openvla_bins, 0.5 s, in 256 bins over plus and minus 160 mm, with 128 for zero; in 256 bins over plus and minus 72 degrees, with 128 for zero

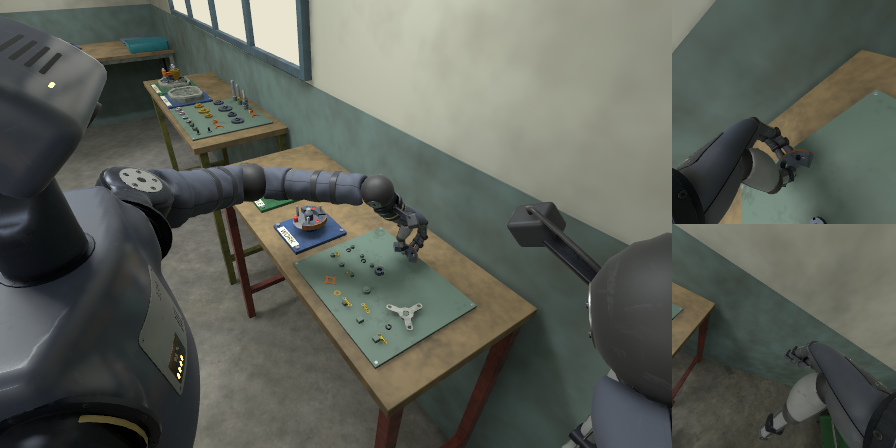R 241 168 302, 0 80 59, 95 -18 24, 96, tips 15 -12 123, 21 106 124, 4 106 125, -13 107 122, -28 104 102. L 189 61 952, 1 80 60, -86 31 -40, 17, tips 15 -31 124, 24 -63 125, 6 -62 125, -10 -43 56, -22 -42 51. Base. Camera 672, 0 -80 -60

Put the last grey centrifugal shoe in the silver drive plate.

128 128 128 128 128 128 255 128 128 128 128 128 128 128 128 128 128 128 128 128 128 128 73 94 137 128 80 92 5 128 128 128 128 128 128 128 128 128 128 128 128 128 128 128 128 128 128
